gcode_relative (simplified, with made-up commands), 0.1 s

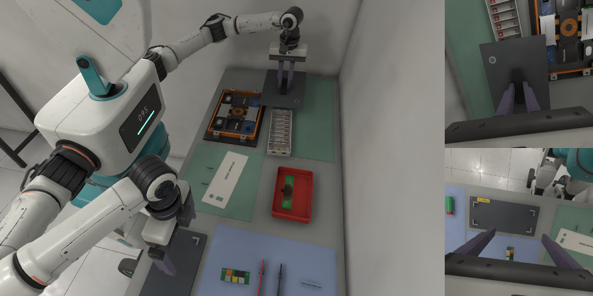R 343 -261 907, 0 0 -100, -3 100 0, 128. L 492 453 872, 1 0 -100, -100 -3 -1, 23. Base. Camera 545 -468 1519, -23 62 -75, 96 28 -6

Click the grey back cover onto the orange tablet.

T2 G91 G1 X-15.1 Y-14.4 Z0.7 A0.0 B0.0 C0.0 S0.0
